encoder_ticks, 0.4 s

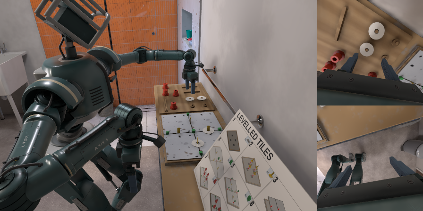R joints 65 75 -59 134 90 -99 48, 319 -286 129, -1 0 -100, 16 -99 0, 110. L joints 71 70 -68 85 82 -91 40, 471 459 90, 2 0 -100, 44 -90 1, 68. Torso joints 366. Base. Camera 494 -786 635, -16 87 -46, 99 15 -5
2783,2900,1379,3568,3074,918,2592,110,2851,2840,1269,3019,2987,1008,2508,68,366,0,0,2048

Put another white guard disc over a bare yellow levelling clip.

2783,2900,1379,3568,3074,918,2592,110,2824,2837,1263,2984,2983,1034,2483,68,366,0,0,2048
